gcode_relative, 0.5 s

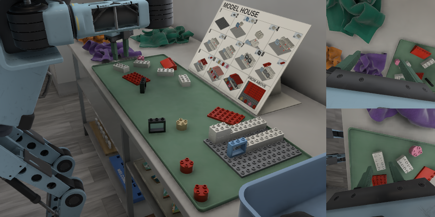R 383 68 68, 2 1 -100, 92 40 2, 46. L 564 241 162, 0 0 -100, 0 -100 0, 110. Base. Camera 21 -1059 490, 38 78 -50, 90 -44 0

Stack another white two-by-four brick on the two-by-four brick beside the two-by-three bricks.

T1 G91 G1 X-1.1 Y4.6 Z-6.6 A-0.2 B0.2 C0.7 S46.4
